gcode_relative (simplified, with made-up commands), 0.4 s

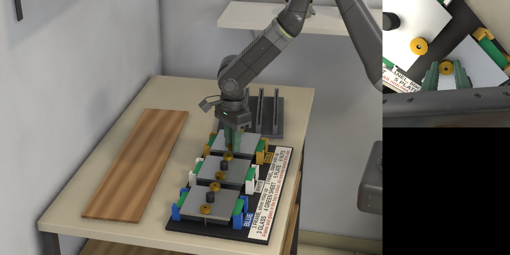R 533 52 66, 0 0 -100, 82 -57 0, 25. Base. Camera 17 1526 948, 35 -81 -47, -92 -39 -2

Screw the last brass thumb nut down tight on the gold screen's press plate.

G91 G1 X0.0 Y0.0 Z0.0 A-0.1 B0.0 C-0.2 S34.6
